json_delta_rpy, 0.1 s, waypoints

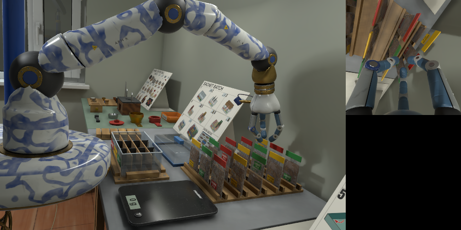R 717 170 145, 23 8 -97, 94 25 24, 22, tips 0 -19 147, 17 9 147, -17 10 147. Base. Camera 316 -609 367, 11 97 -21, 99 -10 9

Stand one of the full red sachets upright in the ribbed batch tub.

{"arm": {"position": {"x": 37.4, "y": 7.9, "z": -3.2}, "rotation": {"roll": 0.6, "pitch": -3.0, "yaw": 0.0}, "thumb": {"thumb_x": 0.0, "thumb_y": -0.1, "thumb_z": 0.0}, "index": {"index_x": 0.1, "index_y": 0.1, "index_z": 0.0}, "middle": {"middle_x": -0.6, "middle_y": 0.4, "middle_z": -0.1}}, "base": {"forward": 0.2, "left": -0.2, "turn_left": 0.0}}
